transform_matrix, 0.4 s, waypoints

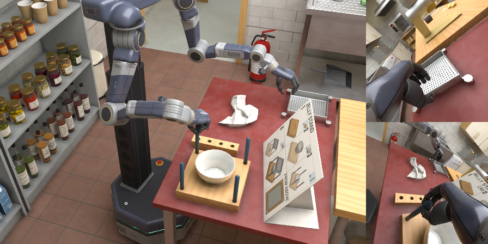R 386 -227 168, -1 15 -99, 34 93 14, 4, tips 15 38 123, 24 62 125, 6 52 124, -10 42 56, -22 41 51. L 593 315 85, 26 5 -96, -95 -18 -26, 32, tips 15 -23 124, 21 -71 125, 5 -70 125, -12 -71 121, -28 -73 109. Base. Camera 916 -1296 1205, -37 67 -64, 88 48 0
right matrix: -0.941 0.337 -0.006 0.386 0.333 0.931 0.150 -0.227 0.056 0.140 -0.989 0.168; gripper: 0.004; thumb: 0.015 0.038 0.123; index: 0.024 0.062 0.125; middle: 0.006 0.052 0.124; ring: -0.010 0.042 0.056; little: -0.022 0.041 0.051
left matrix: 0.187 -0.948 0.258 0.593 -0.982 -0.181 0.048 0.315 0.001 -0.262 -0.965 0.085; gripper: 0.032; thumb: 0.015 -0.023 0.124; index: 0.021 -0.071 0.125; middle: 0.005 -0.070 0.125; ring: -0.012 -0.071 0.121; little: -0.028 -0.073 0.109
base: 0.000 0.000 0.000

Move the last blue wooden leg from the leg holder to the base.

right matrix: -0.941 0.338 -0.005 0.386 0.334 0.931 0.149 -0.226 0.055 0.139 -0.989 0.148; gripper: 0.000; thumb: 0.016 0.051 0.119; index: 0.022 0.052 0.121; middle: 0.006 0.050 0.123; ring: -0.011 0.043 0.056; little: -0.021 0.041 0.051
left matrix: 0.187 -0.948 0.258 0.593 -0.982 -0.181 0.047 0.315 0.002 -0.262 -0.965 0.085; thumb: 0.015 -0.024 0.124; ring: -0.012 -0.070 0.121; little: -0.028 -0.072 0.109
